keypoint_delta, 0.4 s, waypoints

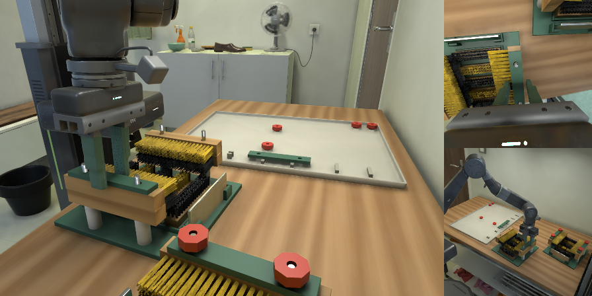R -156 192 377, -2 100 -6, -40 -6 -91, 34. Base. Camera 301, 0 38 92, 100 1 0

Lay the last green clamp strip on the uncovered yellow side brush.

R501487501
